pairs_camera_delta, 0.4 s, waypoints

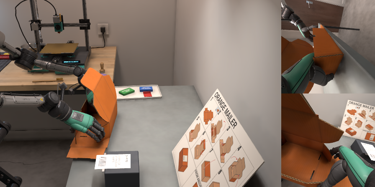R -205 153 1253, 6 66 74, 99 5 -13, 96, tips 15 -18 120, 21 103 125, 4 102 126, -12 97 121, -28 97 105. L -164 77 1495, 72 66 22, 5 -37 93, 6, tips 18 -31 124, 21 -53 124, 3 -52 126, -12 -53 121, -27 -53 110. Base. Camera 1571, -1 -91 -41

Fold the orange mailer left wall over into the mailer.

R: position x=+3 y=+1 z=+2 rotation rx=-0.1 ry=-0.2 rz=+0.1 thumb thumb_x=+0 thumb_y=+0 thumb_z=+0 index index_x=+0 index_y=-1 index_z=+1 middle middle_x=+0 middle_y=-1 middle_z=+0 ring ring_x=+0 ring_y=+1 ring_z=+0 | L: position x=-1 y=+20 z=+10 rotation rx=-0.7 ry=+2.0 rz=-2.5 grip=-6 thumb thumb_x=-2 thumb_y=-8 thumb_z=-2 index index_x=+0 index_y=+1 index_z=-1 middle middle_x=+1 middle_y=+3 middle_z=-1 ring ring_x=+0 ring_y=+1 ring_z=+0 little little_x=+0 little_y=+1 little_z=-1 | base forward=+0 left=+0 turn_left=+0.0
